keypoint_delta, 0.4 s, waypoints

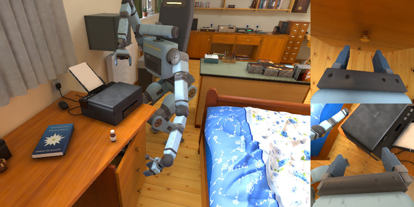R -234 419 1341, 16 69 -71, -94 -12 -32, 94. L -41 982 834, -73 67 17, 22 0 97, 61. Camera 1102, 1 50 87, 100 -1 0

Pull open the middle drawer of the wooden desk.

R500509500500499500500499500 L500508500
